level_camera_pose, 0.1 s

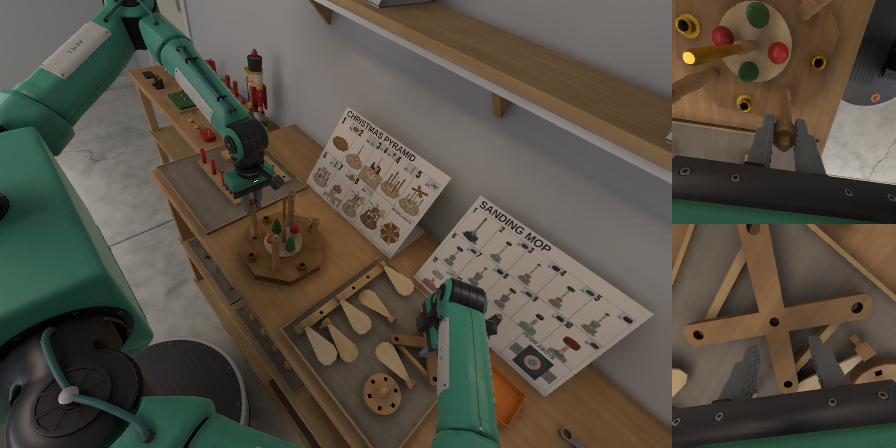R 318 716 287, 0 100 1, -6 1 -100, 52. L -133 610 573, 0 100 0, -75 0 -66, 20. Base. Camera 773, 11 74 66, 99 -14 0
R579679322500600501494501400052 L467653393500600500425500434020 B500500500

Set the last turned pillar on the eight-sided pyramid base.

L467654394499600500426499433000
